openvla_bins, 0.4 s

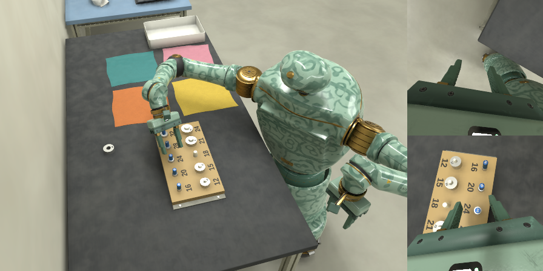R -114 44 1307, 27 94 22, -81 35 -48, 58. L 396 237 1058, 1 69 72, -50 -62 60, 57. Base. Camera 1078, 0 -69 -72

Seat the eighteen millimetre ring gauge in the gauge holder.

75 118 140 153 85 124 135 128 128 128 128 128 128 133 128 128 128
